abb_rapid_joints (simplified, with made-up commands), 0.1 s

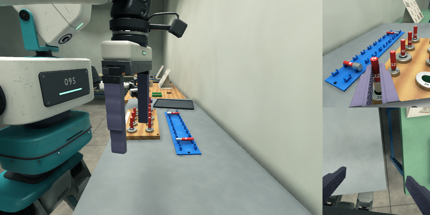R joints 120 37 -91 98 116 -103 64, 420 -160 225, 0 0 -100, 0 -100 0, 128. L joints 115 128 -111 74 -31 90 -95, 256 580 91, 73 -62 -28, -64 -76 0, 14. Torso joints 334. Base. Camera 534 -454 367, -18 94 -29, 98 19 2
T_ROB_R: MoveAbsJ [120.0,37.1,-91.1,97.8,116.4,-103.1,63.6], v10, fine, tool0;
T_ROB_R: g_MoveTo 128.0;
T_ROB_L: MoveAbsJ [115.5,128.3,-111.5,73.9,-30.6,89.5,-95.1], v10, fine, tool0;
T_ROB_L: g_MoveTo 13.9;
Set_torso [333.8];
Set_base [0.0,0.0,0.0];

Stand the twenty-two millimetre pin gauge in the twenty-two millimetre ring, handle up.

T_ROB_L: MoveAbsJ [115.8,128.1,-112.1,73.3,-30.6,89.6,-95.6], v30, fine, tool0;
T_ROB_L: g_MoveTo 7.6;
